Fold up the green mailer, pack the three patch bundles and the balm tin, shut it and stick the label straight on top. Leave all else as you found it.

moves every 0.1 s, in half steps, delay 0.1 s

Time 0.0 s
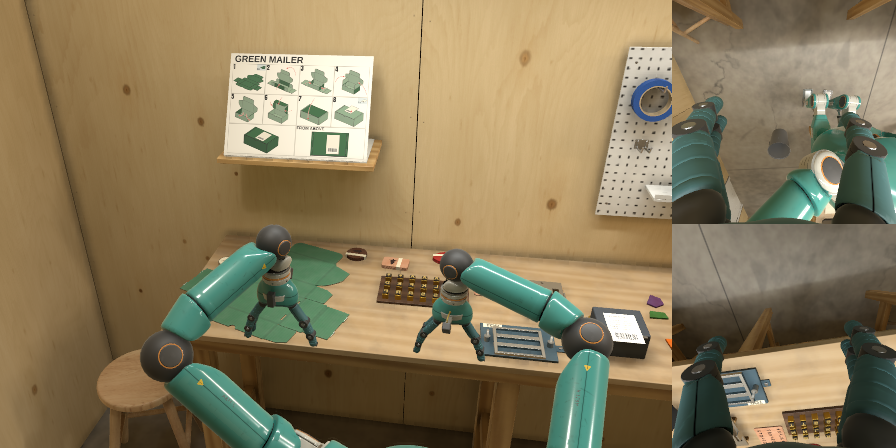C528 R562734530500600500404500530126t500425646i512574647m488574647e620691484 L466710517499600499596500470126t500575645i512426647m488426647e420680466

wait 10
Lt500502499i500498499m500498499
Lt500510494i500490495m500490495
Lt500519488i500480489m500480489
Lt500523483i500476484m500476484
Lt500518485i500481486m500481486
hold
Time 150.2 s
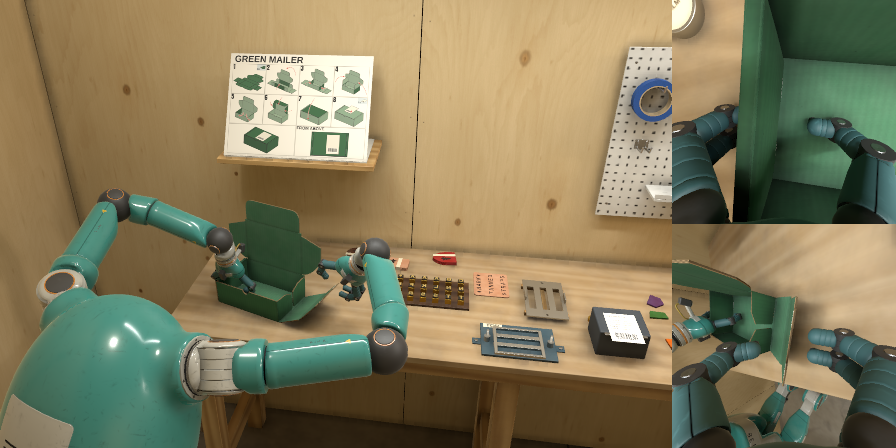C528 R494729594455573551576562478046t500468629i512531631m488531631e522700490 L422758632507593537589511455045t500532629i512470630m488469631e348680622

hold
hold
R514508496
R526516489
R539530481502500501500
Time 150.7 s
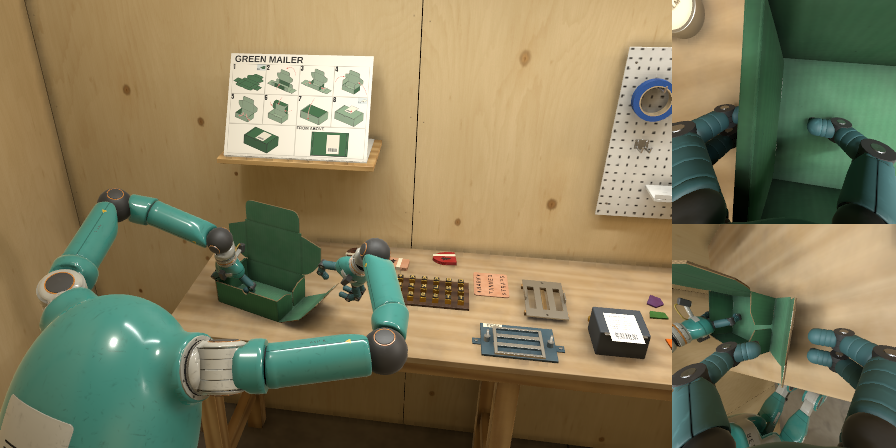C528 R497731592455573551576562478046t500468629i512531631m488531631e522700489 L422758632507593537589511455045t500532629i512470630m488469631e348680622

R545548476
R534564483502498501500e501506477
R511570499504498501500e500516492
R485560516506498502500
R462542528506498502500
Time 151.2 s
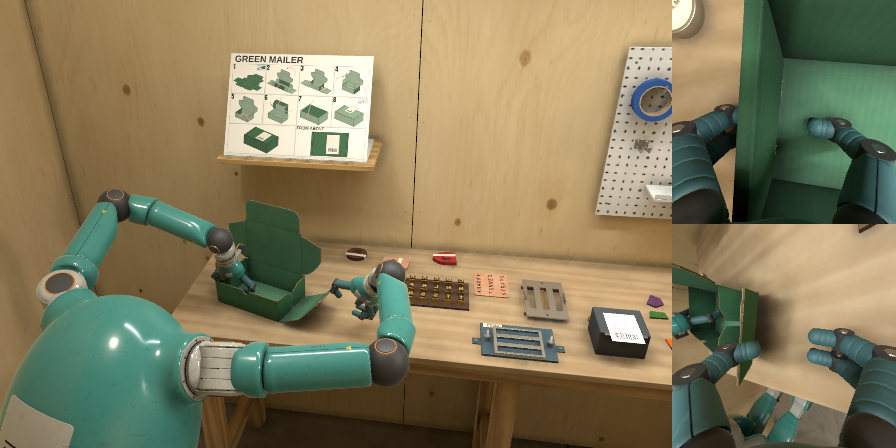C528 R502745589454571553575563481046t500468629i512531631m488531631e522704484 L422758632507593537589511455045t500532629i512470630m488469631e348680622

R450524535505498504500
R447510538506498506500
R449500537508496507500
R454496536510496509500
R457490533509496511500
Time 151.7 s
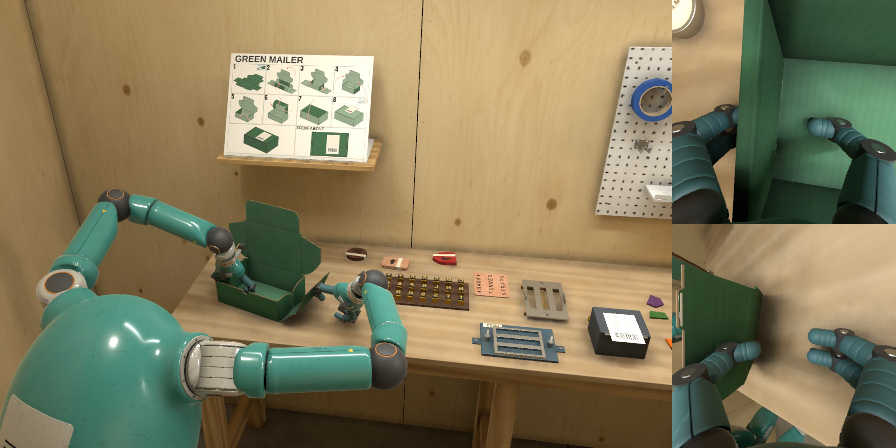C528 R488748598449565556573568488046t500468629i512531631m488531631e521711491 L422758632507593537589511455045t500532629i512470630m488469631e348680622

R459490531509494511500
R459490531510494509500
R462490530508496507500
R462490530507498504500 Lt500514507
R464492529507498504500e497504524
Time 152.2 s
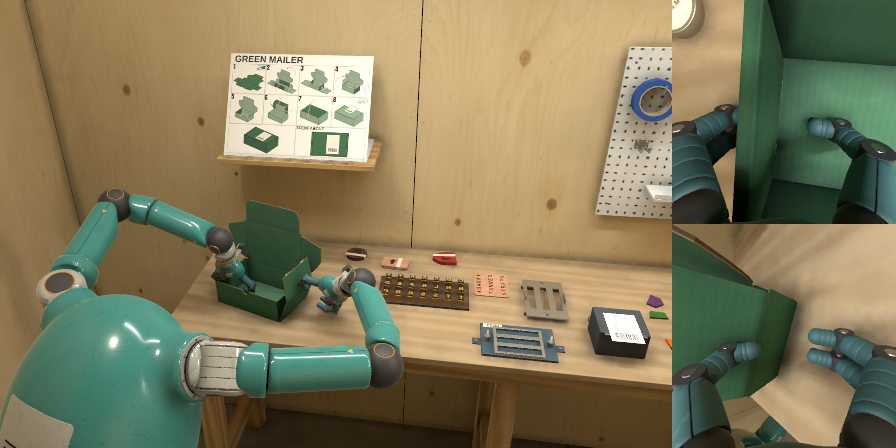C528 R476744606441555559567574497046t500468629i512531631m488531631e520715498 L422758632507593537589511455045t500532629i512470630m488469631e348680622

R465496527505498504500
R467496526503498503500
R470496524504498501500t500499501
R473500521
R478504516500500500500
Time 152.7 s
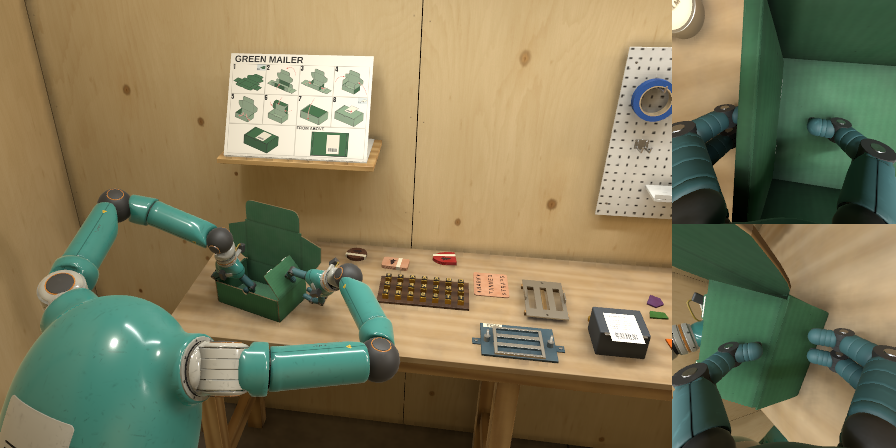C528 R468741611439551561565576502043t500471627i512531631m488531631e519716504 L422758632507593537589511455045t500531629i512470630m488469631e348681622

R484508512t500495504
hold
Rt500497503
Rt500498502
hold
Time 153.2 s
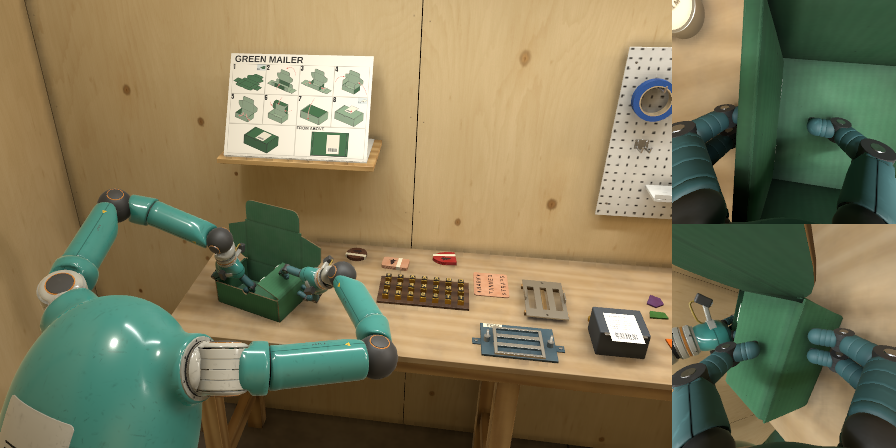C528 R465741613439551561565576502048t500467630i512531631m488531631e519717505 L422758632507593537589511455045t500532629i512470630m488469631e348681622

Ri500496500m500496500
R501508504499502496500t500499500i500488500m500488500
R500510506497506491500t500500499i500488500m500488500
R498512508493510481500t500503499i500500499m500500499 Lt500515507
R493512510491512474500t500507499i500501499m500501499
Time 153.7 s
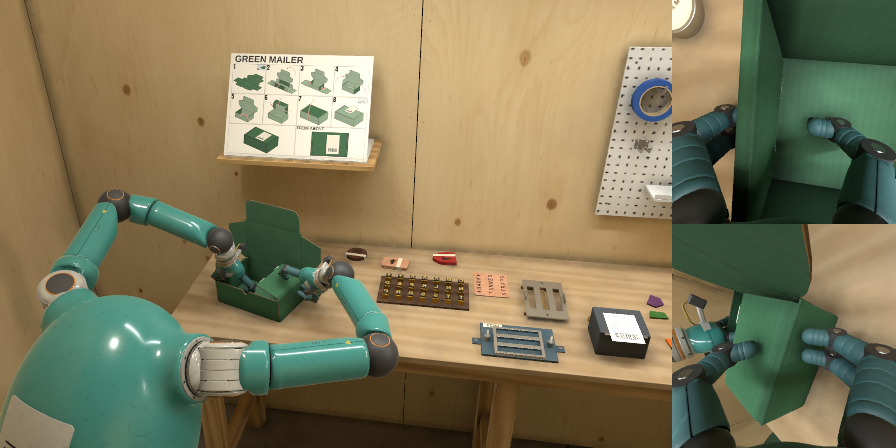C528 R465742613446556562571571498044t500464630i512525631m488525631e519713506 L422758632507593537589511455045t500531629i512470630m488469631e348681622

R492514512490514470500i500502499m500502499
R497518511490516470500
R498520512490516470500t500502500i500499500m500499500
R501520511491516468500
R504518507493518469500t500503500i500496500m500496500
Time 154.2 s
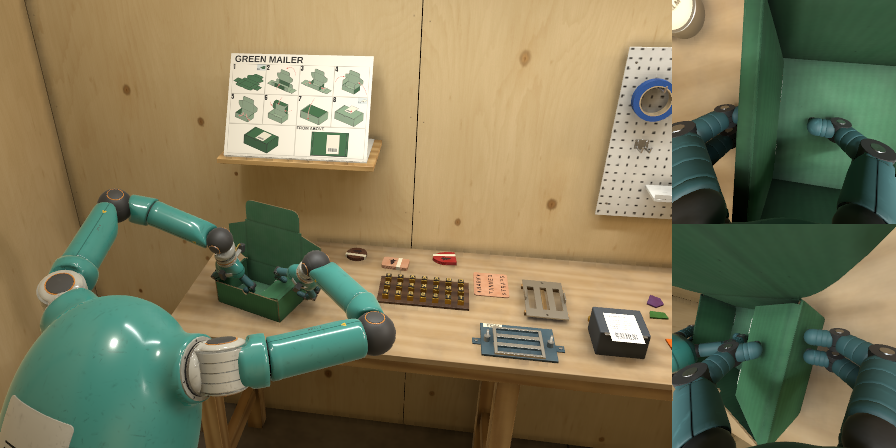C528 R464745615473573563586547482041t500470629i512527630m488527630e517705513 L422758632507593537589511455045t500532629i512470630m488469631e348681622

R508518507493520469500
R510520507493520469500e484484539
R510518507493520469500t500503500i500498500m500498500
R509516505494520471500i500498500m500498500
R511516503496520472500t500503499i500498500
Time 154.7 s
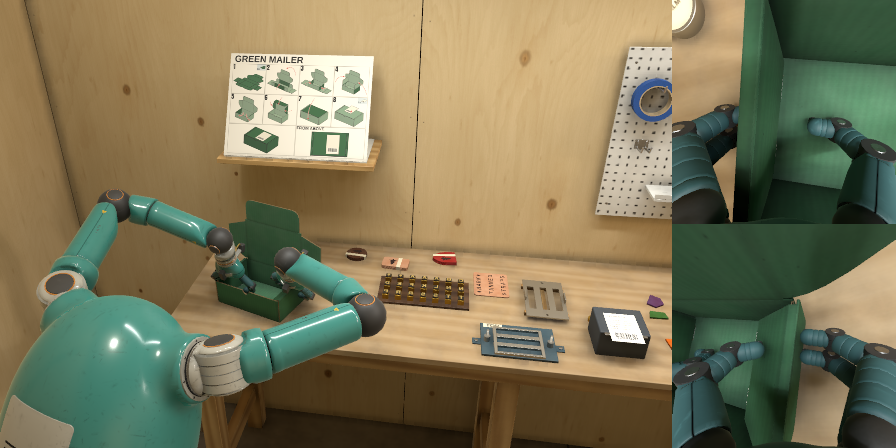C528 R467749616509579560591518463034t500472629i512523630m488523630e512701524 L422758632507593537589511455045t500532629i512470630m488469631e348681622

R511518503496520472500t500504499i500498500m500498500
R510518503497518474500t500505499i500497500m500497500
R507512504498512485500t500505499
Rt500505499i500497499m500497499
Rt500505499i500496499m500496499
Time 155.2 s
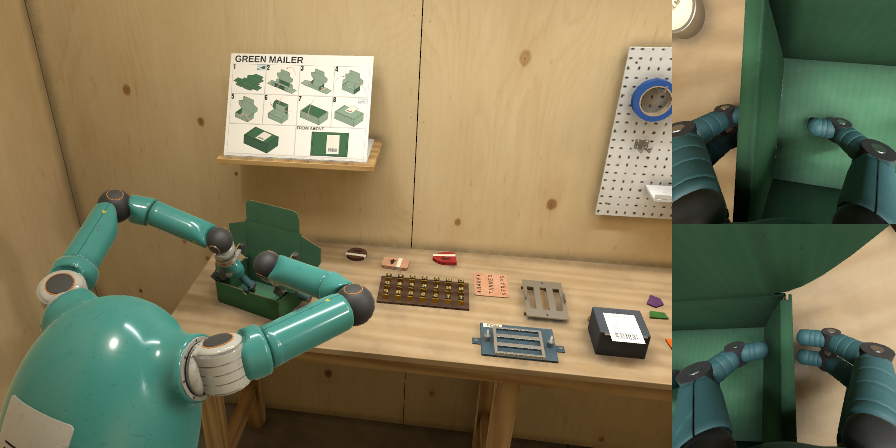C528 R468751616527578557588504453027t500476628i512519630m488520629e508701532 L422758632507593537589511455045t500532629i512470630m488469631e348681622

Rt500506499i500496499m500496499
Rt500506498i500496499m500496499
R503502503500500500500t500506498i500496499m500496499
R505504504499502496500t500507497i500496499m500496499
R508504502498504493500t500508497i500495499m500495499
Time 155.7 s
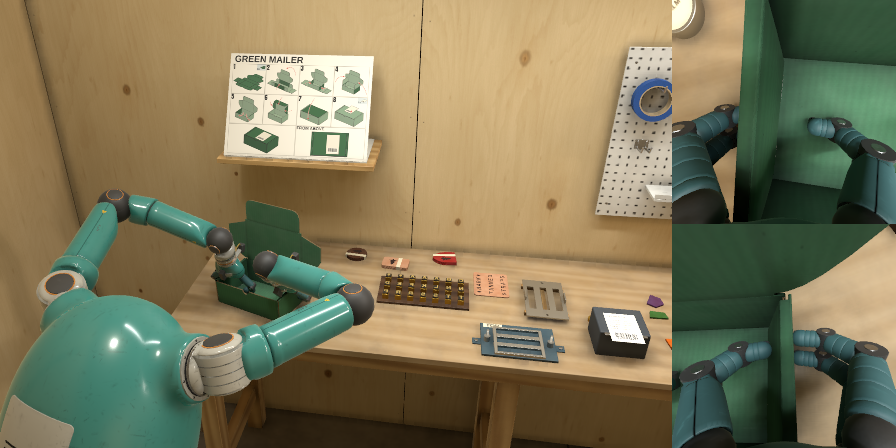C528 R468751616529577557588503452019t500479628i512515629m488515629e507702533 L422758632507593537589511455045t500532629i512470630m488469631e348681622

R508506502497504495500t500508497
R508506502499502498500t500509496i500494498m500495498
Rt500508497m500495498 Lt500514507
Ri500495498
hold
Rt500509496i500494497m500494498
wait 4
R510504503t500510496m500494497 Lt500513507
Ri500493497
R509502505
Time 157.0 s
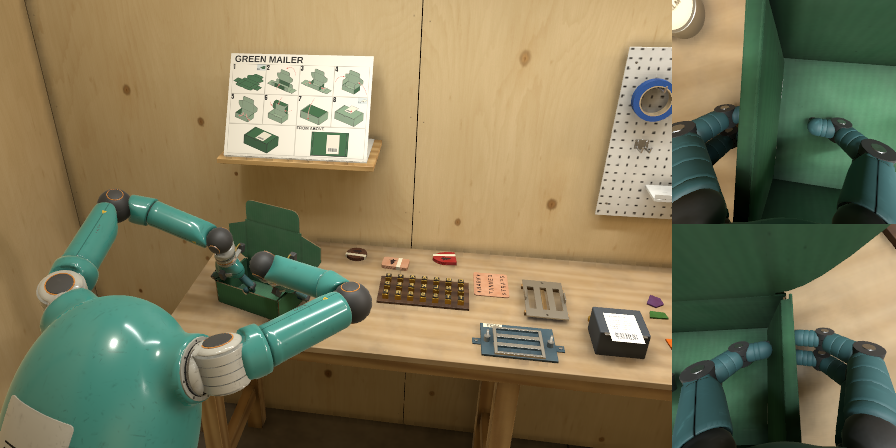C528 R468751616531577556587501451018t500479629i512515630m488515629e506701534 L422758632507593537589511455045t500532629i512470630m488469631e348681622

R509500505
R508498502
R508498502
hold
hold
R507498504503500505500t500514493i500491494m500491495
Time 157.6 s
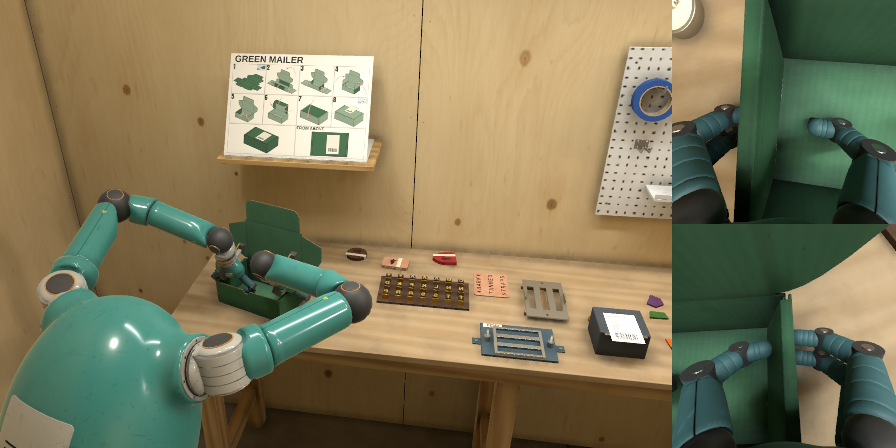C528 R469751616531577556587500451018t500479629i512514630m488514630e506701534 L422758632507593537589511455045t500532629i512470630m488469631e348681622

R507498504504500507500
R506498502505502510500t500516492i500488494m500488495
R506498502505502510500
R503498503504500507500t500515492m500488494
R501498502503498505500t500514492i500490494m500488494
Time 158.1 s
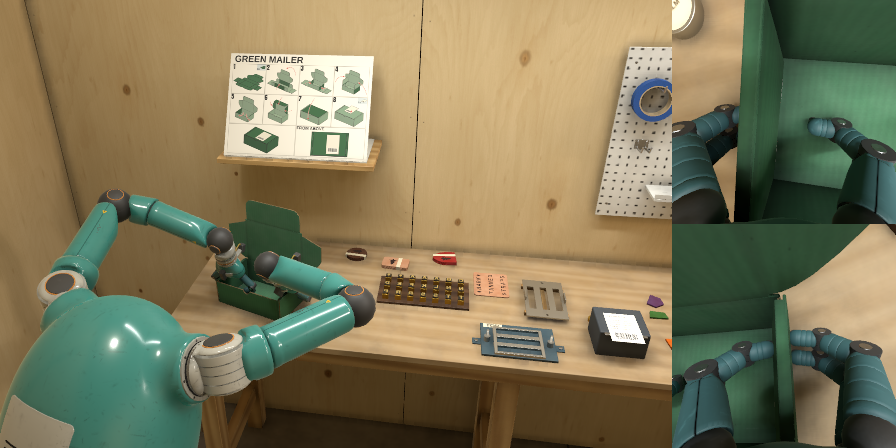C528 R469751616526577559586509450011t500484629i512511629m488512629e509702530 L422758632507593537589511455045t500532629i512470630m488469631e348681622

hold
Ri500489495m500488494
hold
Lt500512507
Rt500512493i500489494m500487493
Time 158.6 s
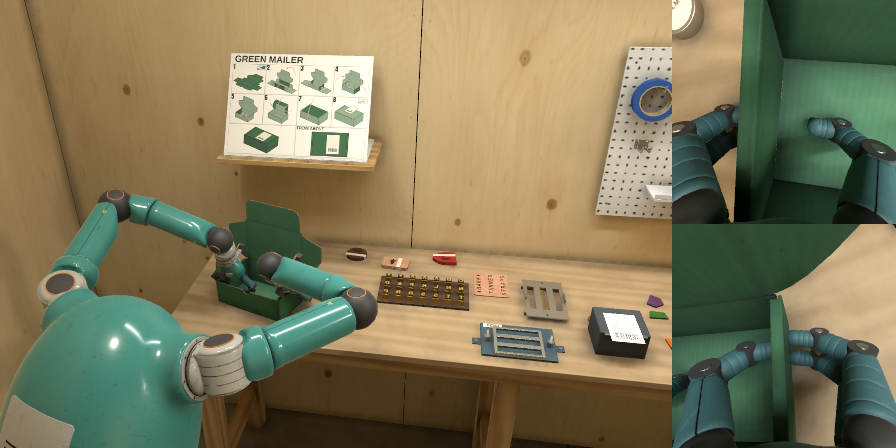C528 R470751616525577559586510451005t500487628i512509629m488511629e509702530 L422758632507593537589511455045t500532629i512470630m488469631e348681622

hold
R499500504500502500500t500510494i500490495m500488494
R499502504497506497500t500509495i500491495m500489494
R499506504495508494500i500492496m500489495
R501512504495506494500t500508496m500490495
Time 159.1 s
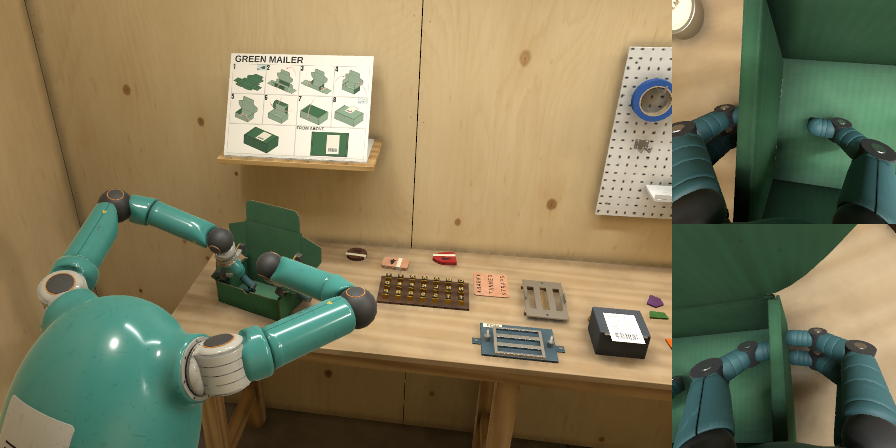C528 R470751616529577557585506447005t500488628i512509629m488510630e508702532 L422758632507593537589511455045t500532629i512470630m488469631e348681622

R501520504
R501528504498502499500t500507496
R501538502t500507497i500493496
R501544502
R499542502t500508496i500494498m500492497 L496536501
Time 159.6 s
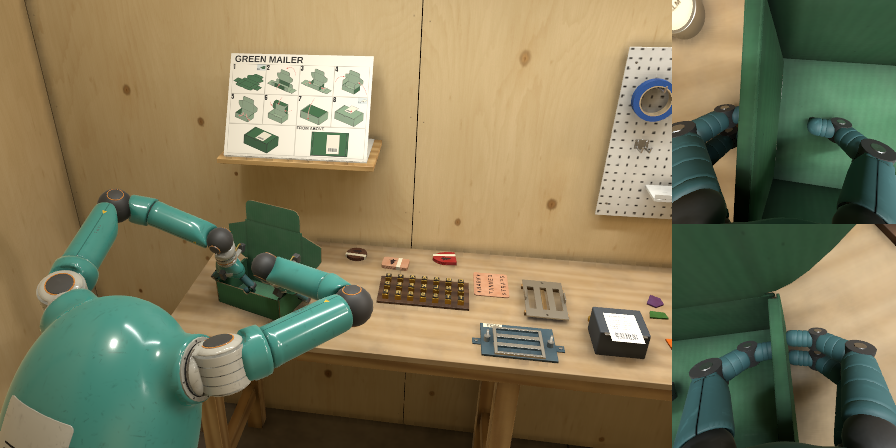C528 R470753616532576557584505446005t500487628i512509629m488510629e507704533 L422758632507593537589511456045t500532629i512470630m488469631e348681622

R499532502
hold
hold
R499520502t500504498i500496499m500495499 L496530501t500515507i500497502m500498502
R499514502t500501500i500499500m500499500 L496524501
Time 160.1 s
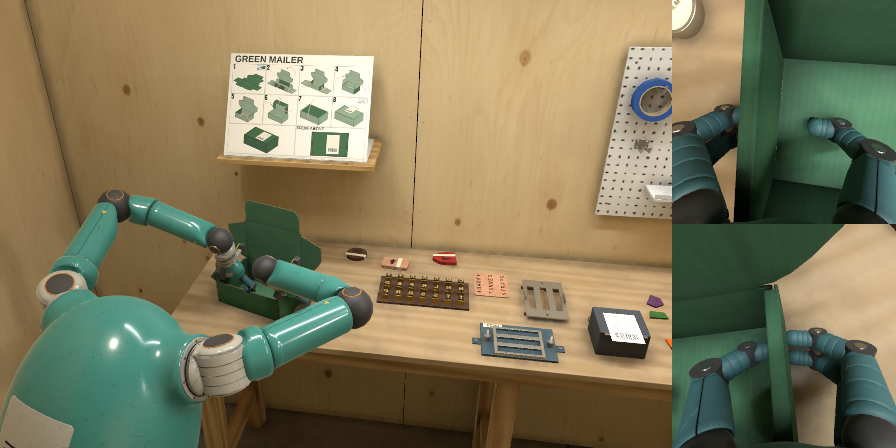C528 R470754616532576556584505446005t500487628i512509629m488510630e507704533 L422758632507593537589511456046t500532629i512469631m488469631e348681622

R499510502t500498500i500501500m500501500 L498518499t500515507
R499502502t500497500i500503500m500503500 L498514499t500514506
R501494502t500496500i500504500m500504500 L498506501
R502482501t500493501i500508500m500507500 L495494503t500513504
R502460492502500499500t500495501i500509500m500507500 L493468504
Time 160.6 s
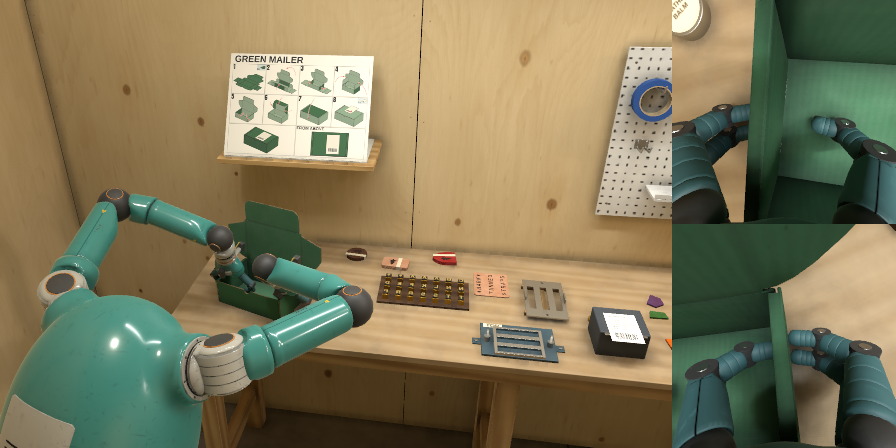C528 R470752616531577556584505446015t500483628i512514629m488515630e507703533 L421756633505593537589513455056t500541634i512467632m488467632e348679621

R500442479i500506501m500505500 L491440503t500505501
R500432460497500503500e514454475 L480420502499498502500t500493498
R501432442492502506500m500500501 L466420500498498499500t500489497
R507444423482506511500 L442438499494494498500t500490497
R512456412473508515500 L417458498492492498500e414480488
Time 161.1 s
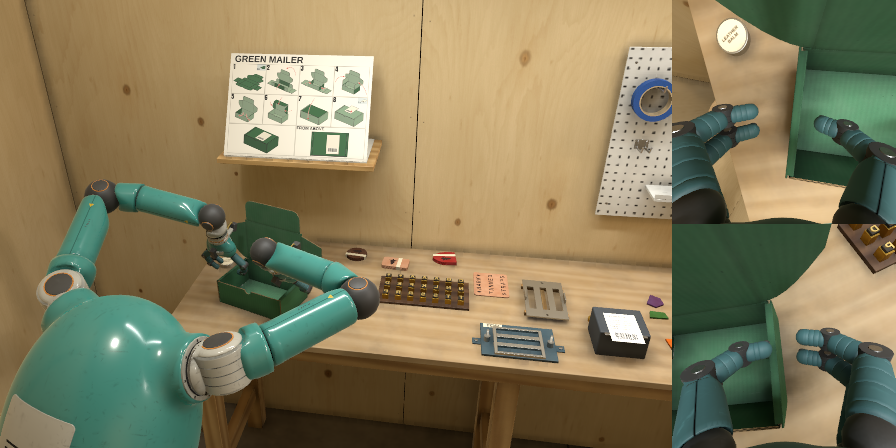C528 R471735603529581551583505444024t500479629i512520630m488520631e511692525 L413738633504594535590513457053t500537632i512467632m488467632e337672619

R516464405467510519500 L403470498490490497500e398488484
R519468403464512522500 L396476498490490497500e394498478
R518472405464510522500 L396478498490490497500e394504472
R518474413467510519500 L396478498489490497500e396508464
R513482435474508515500 L394478497489490497500
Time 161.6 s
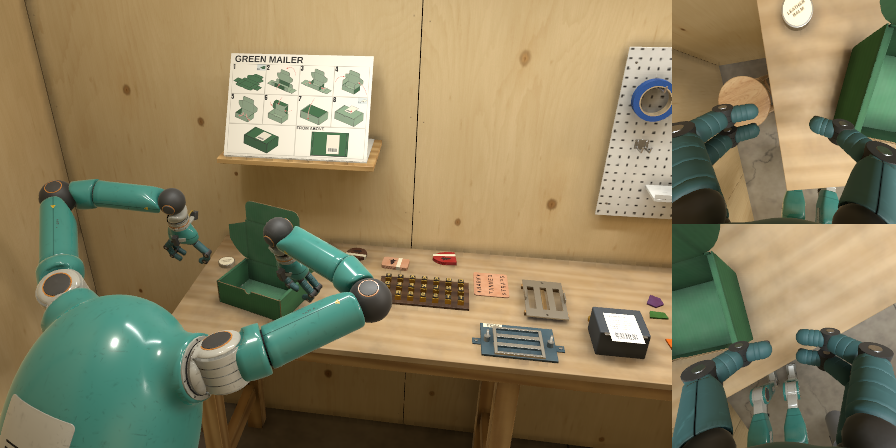C528 R475727577516596522577502436023t500479629i512520630m488520631e516684511 L385730632504596527594506465050t500535632i512467632m488467632e308671612

R508490461484504510500 L395478495489490497500
R505496483493502504500 L401478497490490497500
L411480498490490499500
L434486499494492500500
R500502500 L460492500496496499500
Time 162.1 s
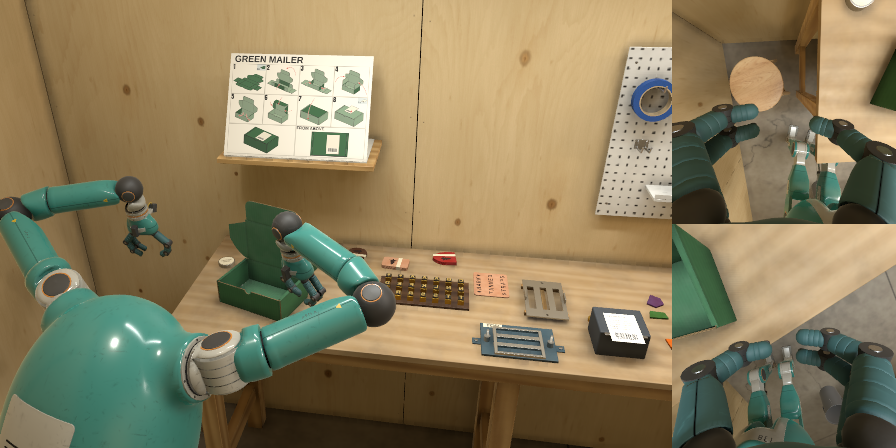C528 R476725572512598515575500434023t500479629i512520630m488520631e517684507 L360725631505598519596500473050t500535632i512467632m488467632e286676599

L484498499
L496500501
hold
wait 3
R501500498
R499498498
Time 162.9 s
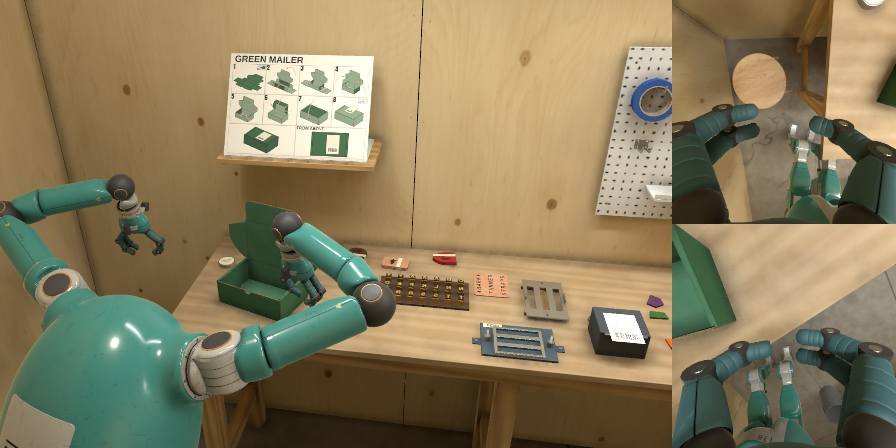C528 R476725572512598515575500434023t500479629i512520630m488520631e517684507 L358724631505598519596500474050t500535632i512467632m488467632e284677598

hold
hold
hold
B500499501
B501495505
B502489511
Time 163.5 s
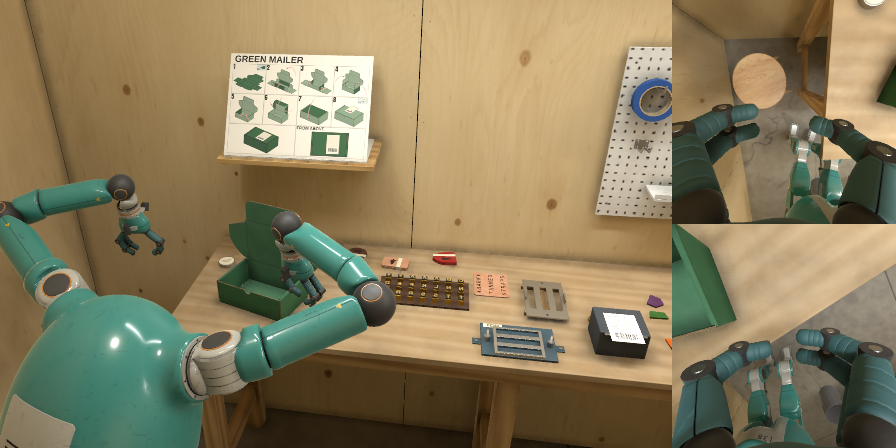C528 R476725572513598515576500435023t500479629i512520630m488520631e517683508 L358724631505598519597499474050t500535632i512467632m488467632e284677597

R502502499 B503483517
L502500499 B505478522
B506474527
B506471531
B507468534
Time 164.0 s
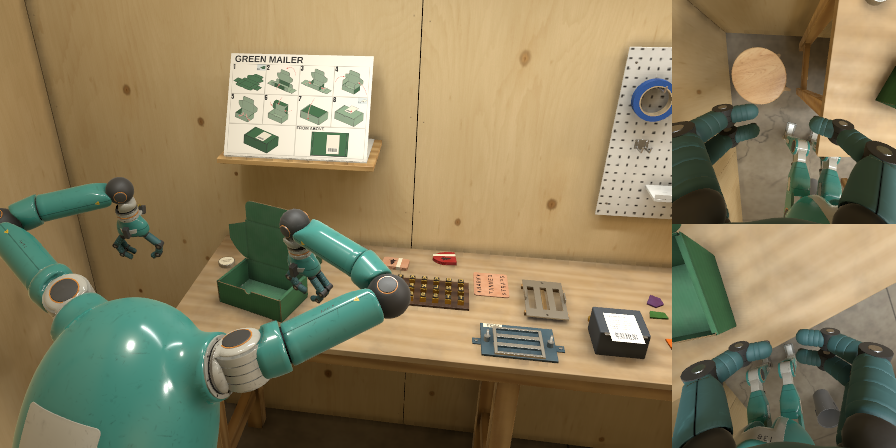C528 R482725577511598516582500443023t500479629i512520630m488520631e528683517 L358724624504598519599499484050t500535632i512467632m488467632e287677585

B508465536
B508465536
B507465536
R500500500 B507467535
B507469532
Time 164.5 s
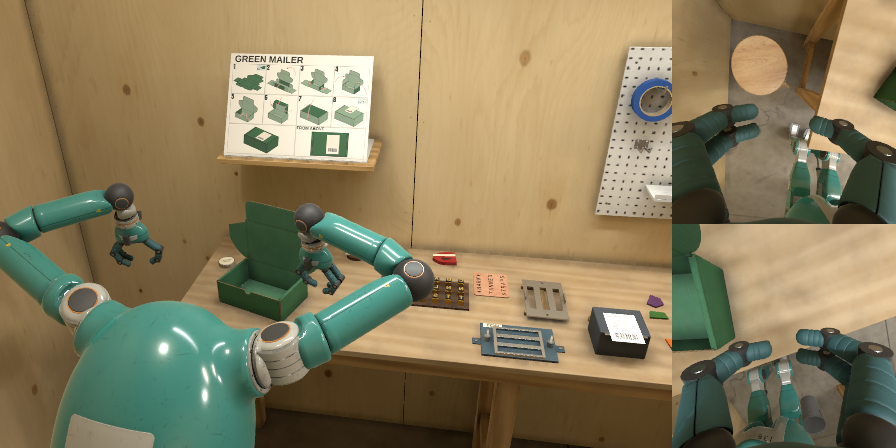C528 R488725585509598517589500453023t500479629i512520630m488520631e542684532 L359724616501598519600500497050t500535632i512467632m488467632e295677566

B506472529
B505477525
B504482520
B503487514
B501492508
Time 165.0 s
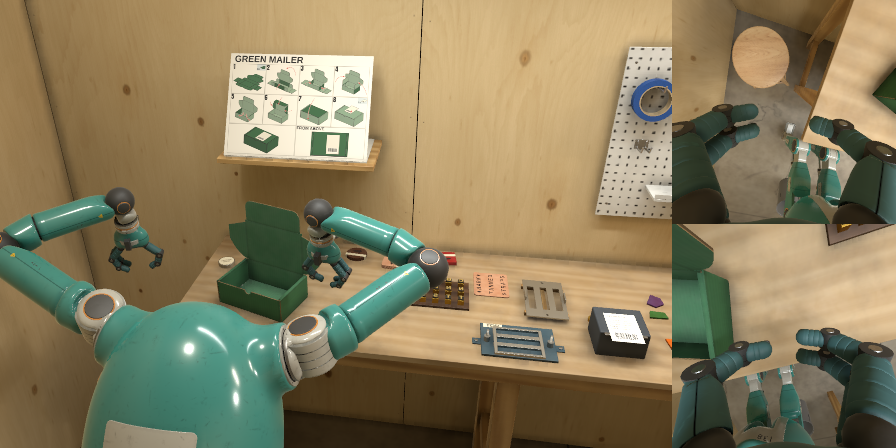C528 R491725591507598518592500461023t500479629i512520630m488520631e550684542 L360724610499598519600500505050t500535632i512467632m488467632e300677555

B500496503
B499496504
B499491509
B498484515
B498478519
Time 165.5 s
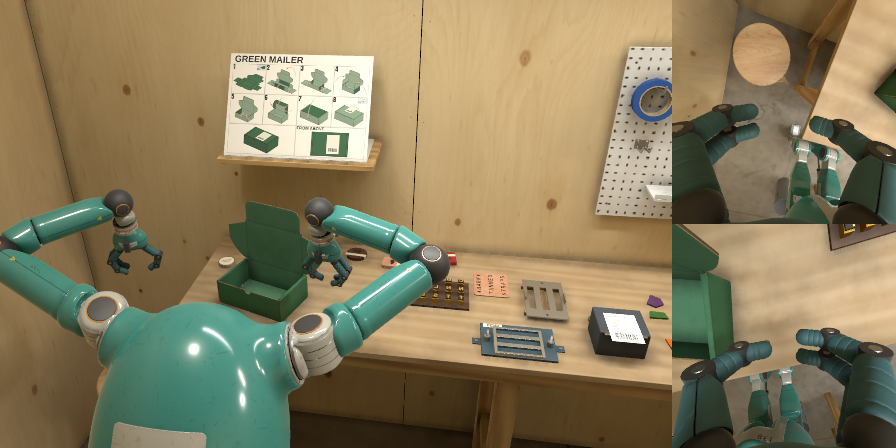C528 R492725591507598518593500464023t500479629i512520630m488520631e552684545 L360725607499598519600499508050t500535632i512467632m488467632e303677550

B497474524
B497470528
B496467530
B496466532
B496465533
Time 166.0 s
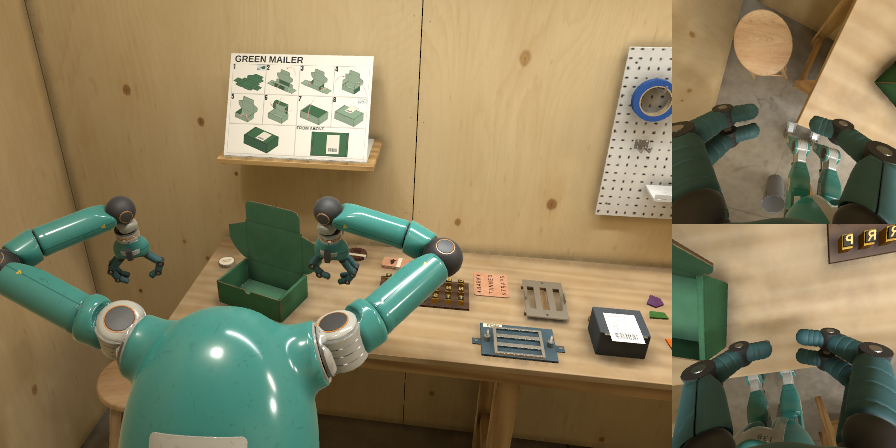C528 R497725593505598519597500474023t500479629i512520630m488520631e561684554 L364724595497598519598500519050t500535632i512467632m488467632e313677533

B497464533
B497465532
B497468530
B497471527
B497474524
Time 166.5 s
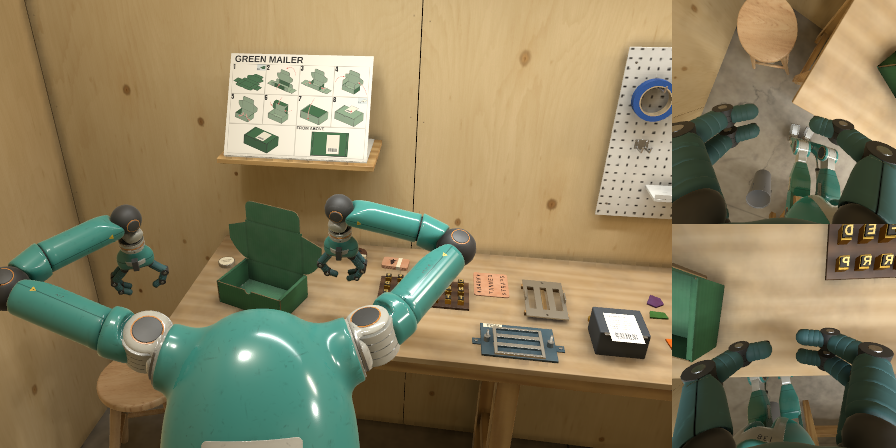C528 R502725597502598519599500486023t500479629i512520630m488520631e570684565 L370724583494598519595500530050t500535632i512467632m488467632e326677515

B497479520
L500500500 B498484515
B499490510
B499495505
hold
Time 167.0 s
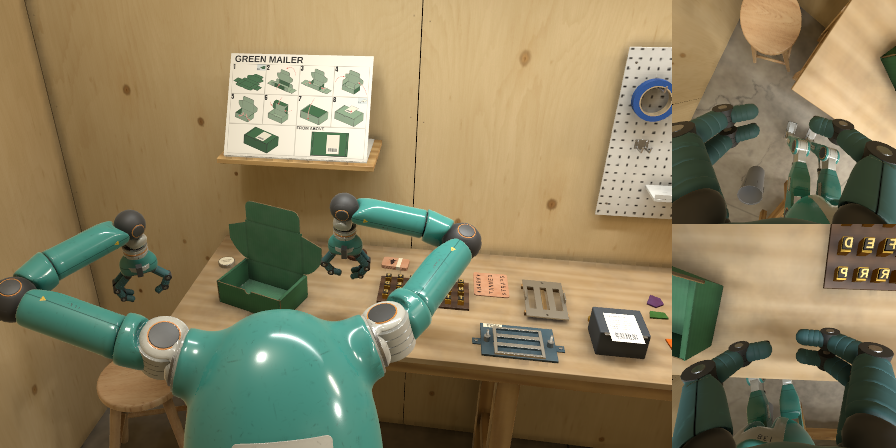C528 R503725598501598519600500491023t500479629i512520630m488520631e574684570 L373724577494598518594500535050t500535632i512467632m488467632e332677507

hold
hold
hold
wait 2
Rt500498502i500501502m500502501
Rt500490510i500510510m500510509
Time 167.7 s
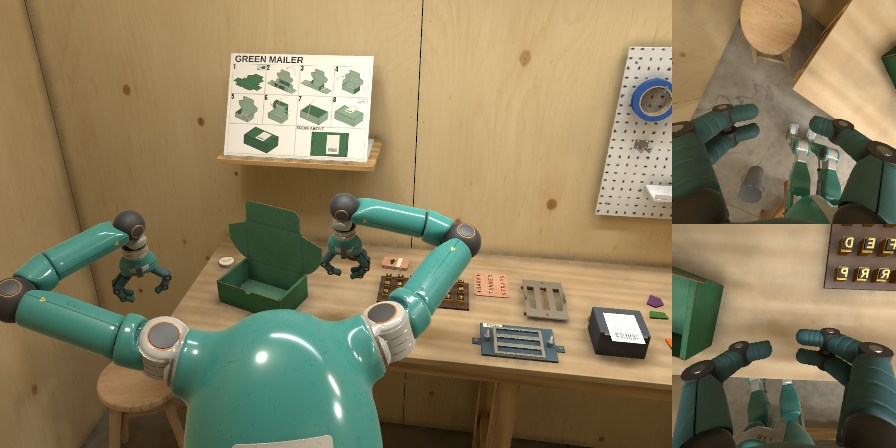C528 R503725598501598519600500491024t500479629i512520631m488520631e574684570 L372724577494598518594500535050t500535632i512467632m488467632e332677507

Rt500473517i500529516m500529516
Rt500459515i500544514m500544514
Rt500458506i500538507m500538507
hold
Rt500486498i500513498m500513498
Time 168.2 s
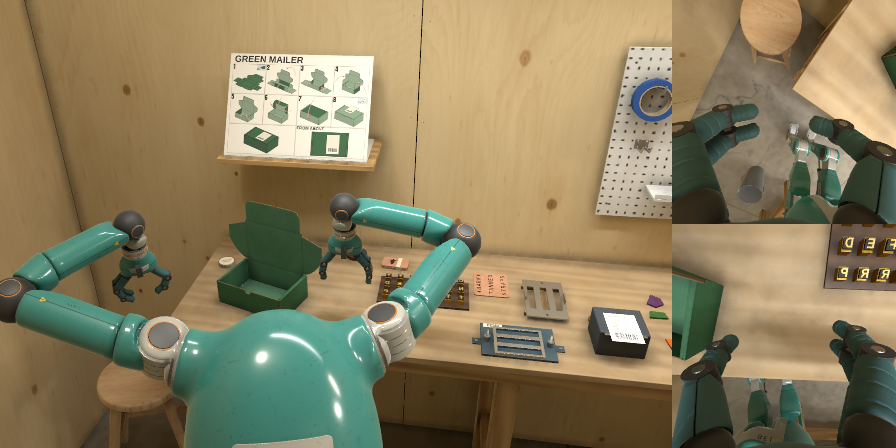C528 R503725598501598519600500491121t500430647i512568648m488567648e574684570 L372724577494598518594500535050t500535632i512467632m488467632e332677507

hold
Ri500504499m500504499
R506500502t500507500i500494500m500494500
R519500506502502499500t500512500i500488500m500488500
R535502517505504497500t500511499
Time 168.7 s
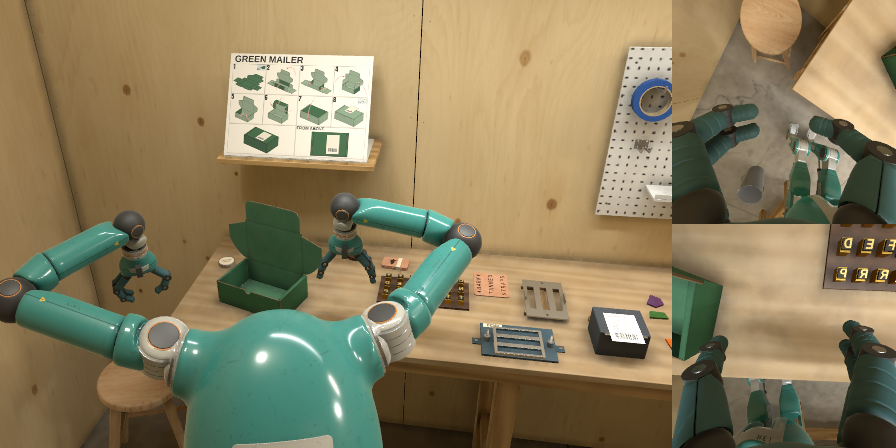C528 R505725599502598520600500490118t500432646i512567647m488567647e575684569 L372724577494598518594500535050t500535632i512467632m488467632e332677507

R549506538507506498500t500501500i500501500m500500499
R556510557509510497500t500496499i500500499m500500499
R552512568510510495500t500500499i500497500m500498500
R546514575510510495500t500503499i500497499m500497500
R544514576512510495500t500504501i500499501m500497501
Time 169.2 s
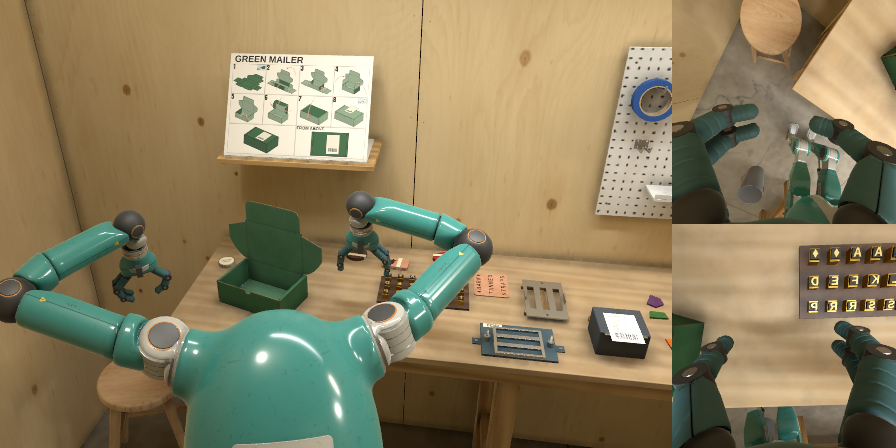C528 R518728614507596527598498482109t500435645i512562647m488562647e580686565 L372724577494598518594500535050t500535632i512467632m488467632e332677507

R546514577512510495500t500510502i500493501m500491501
R546514577512510495500t500501500i500499500m500499500
R543514578512510495500t500506501i500494501m500496501e493508508
R541516577510510495500t500497499i500503499m500504499e491504510
R540522575509508497500
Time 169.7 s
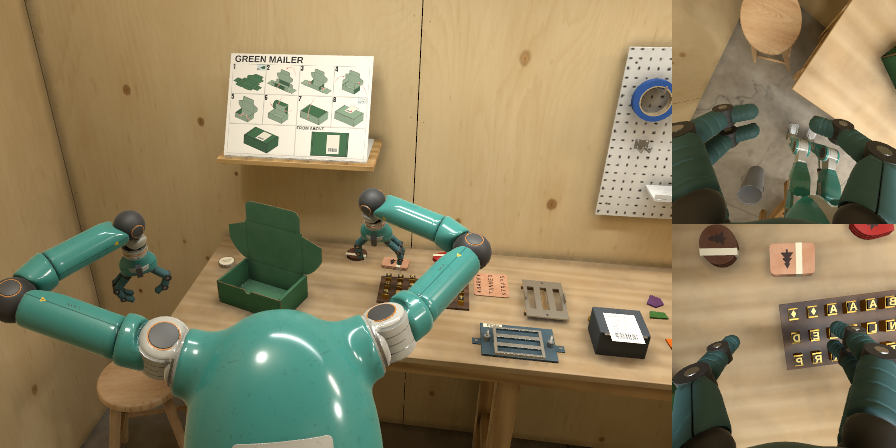C528 R531732636514593535596496473099t500441647i512558648m488557647e579689567 L372724577494598518594500535050t500535632i512467632m488467632e332677507

R540530575507504498500
R538536574
R532538573502500499500
R528542567
R524544559
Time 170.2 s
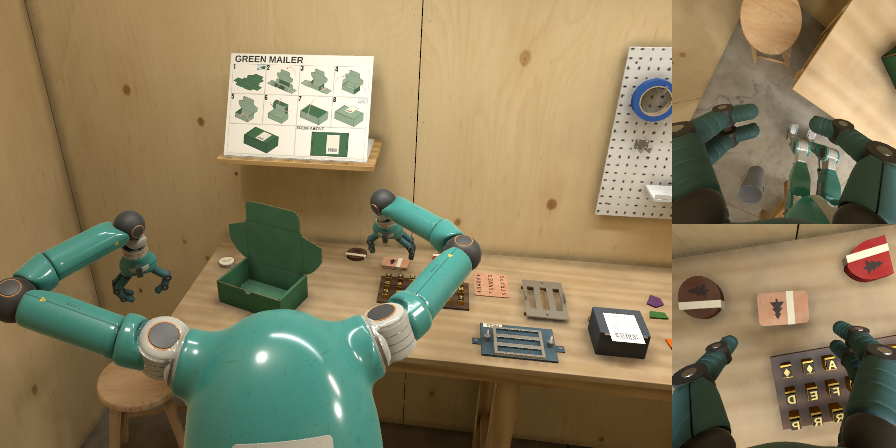C528 R541743657516591537595495471106t500438646i512561647m488561646e574694572 L372724577494598518594500535050t500535632i512467632m488467632e332677507

R518542549
R510530535
R505518518
R502506507
hold
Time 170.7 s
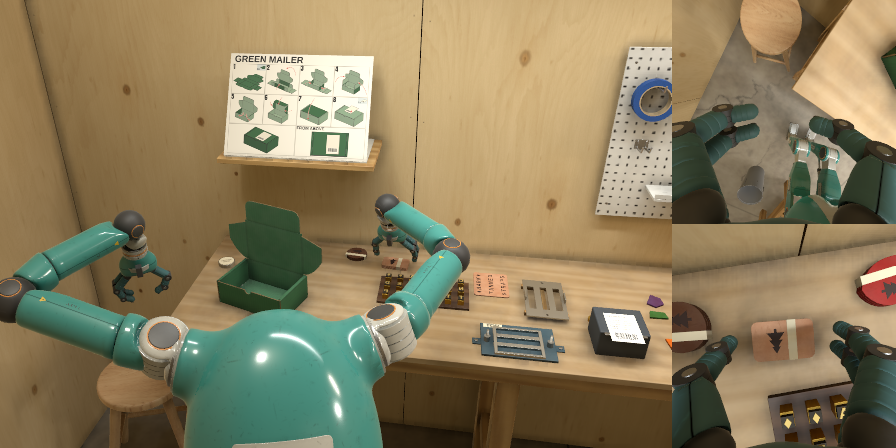C528 R543749664516591538596495471106t500438646i512561647m488561646e569698576 L372724577494598518594500535050t500535632i512467632m488467632e332677507

hold
hold
R500502500t500503500i500499500m500499500
R498506499t500508501i500496501m500495501
R498508499t500502500i500499500m500499500
R498510499t500506501i500495501m500495501
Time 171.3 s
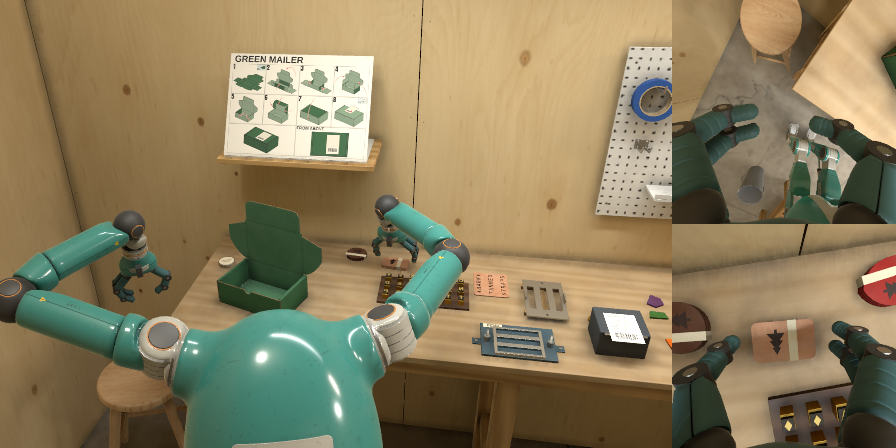C528 R543750664516591538596495471099t500443646i512559647m488558647e569699576 L372724577494598518594500535050t500535632i512467632m488467632e332677507

R498510499t500511500i500491501m500491501
R498510499t500515500i500488501m500488501
R498510501t500494499i500502499m500503499
R498510501
R500510500
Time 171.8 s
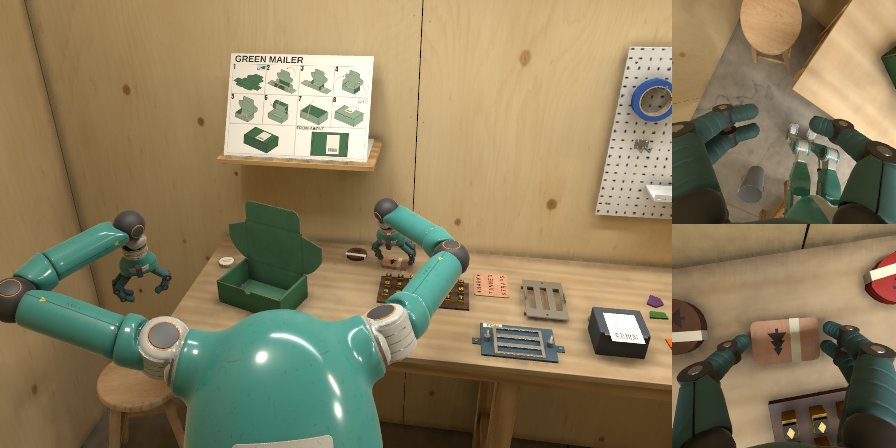C528 R543752664516591538596495471092t500445646i512554647m488554647e569700576 L372724577494598518594500535050t500535632i512467632m488467632e332677507

R500510500
R502510501i500502500
R500512500
R500512500
R500510500
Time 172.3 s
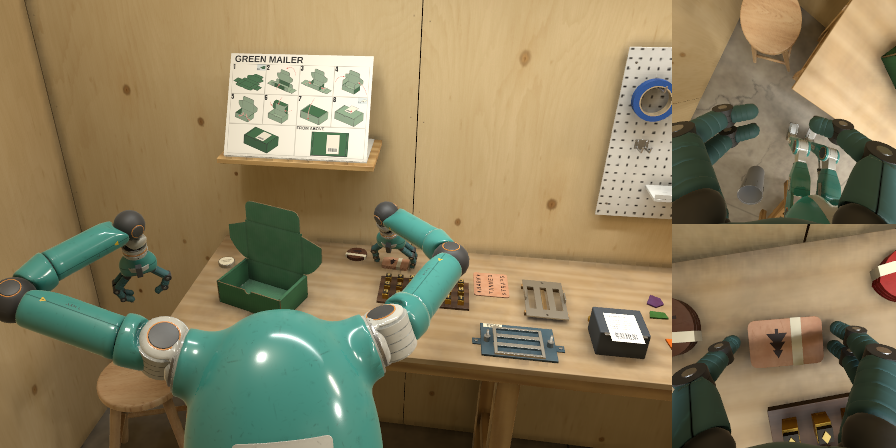C528 R543755664516591538596496471099t500442645i512558647m488557646e569701576 L372724577494598518594500535050t500535632i512467632m488467632e332677507

R500500500t500499500
hold
hold
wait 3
Rt500508500i500493500m500492500
Rt500512500i500489500m500487500
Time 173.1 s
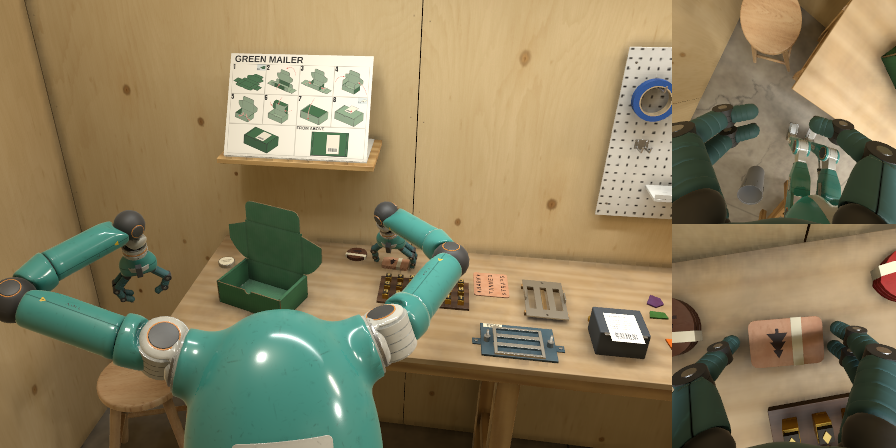C528 R543755664516591538596496471100t500441645i512558647m488557646e569701576 L372724577494598518594500535050t500535632i512467632m488467632e332677507

Rt500511500i500489500m500487500
Rt500508500i500488500m500489500
Rt500495500i500499500m500498500
Rt500501501i500499500m500495500
Rt500507501i500496500m500491500
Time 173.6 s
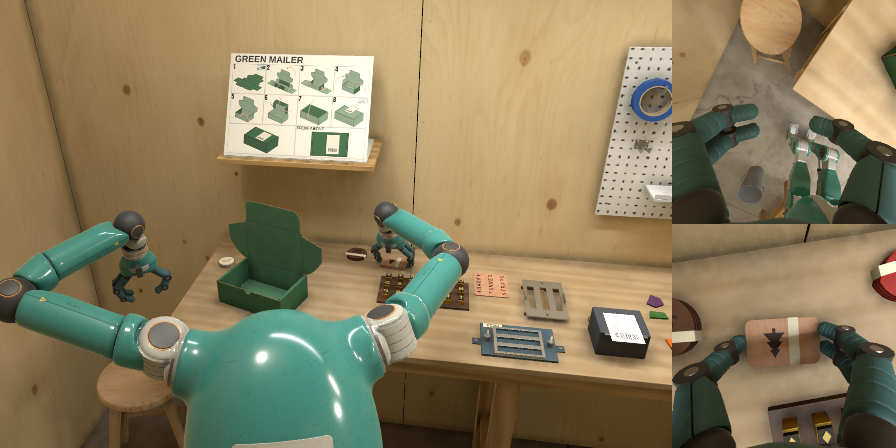C528 R543755664516591538596495471082t500448646i512545647m488547646e569701576 L372724577494598518594500535050t500535632i512467632m488467632e332677507

R500500500t500511500i500493500m500489500
Rt500512500i500489499m500485499
Rt500515499m500483499
Rt500516499
Rm500483499
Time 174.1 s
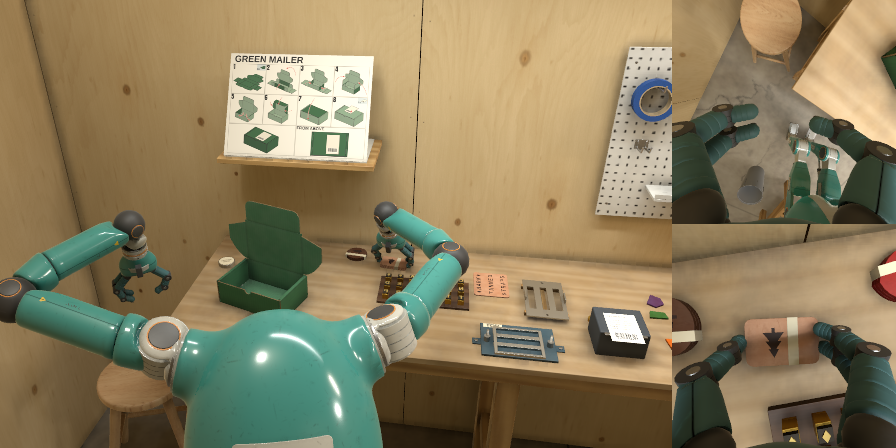C528 R543755664516591538596495471076t500450646i512540646m488546646e569701576 L372724577494598518594500535050t500535632i512467632m488467632e332677507

hold
R499496498
R499486491
R495466482
R491446468
R484434455
